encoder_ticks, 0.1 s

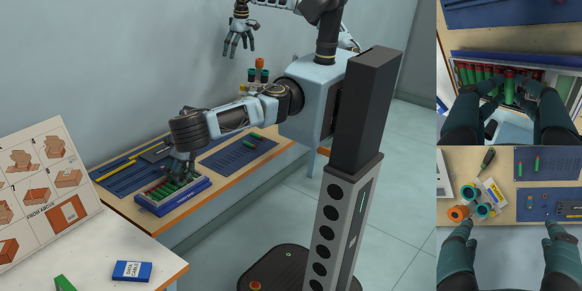R joints 122 32 -104 80 -64 98 136, 511 -158 317, 0 0 -100, 0 100 0, 112, tips 19 -66 131, 19 66 131, -19 66 131, -19 -66 131. L joints 92 82 -117 131 -118 88 -35, 328 368 36, -2 34 -94, 1 -94 -34, 11, tips 18 13 130, 19 -14 130, -19 -14 131, -19 14 131. Torso joints 635. Base. Camera -564 1216 901, 56 -66 -51, -75 -66 3
3435,2411,860,2957,1319,3160,3600,112,19,-66,131,19,66,131,-19,66,131,-19,-66,131,3092,2977,721,3543,708,3050,1653,11,18,13,130,19,-14,130,-19,-14,131,-19,14,131,635,0,0,2048

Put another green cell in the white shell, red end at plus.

3436,2410,860,2957,1319,3161,3600,112,19,-66,131,19,66,131,-19,66,131,-19,-66,131,3090,2978,720,3541,705,3046,1652,0,18,11,130,19,-12,129,-19,-11,130,-19,10,130,634,0,0,2048
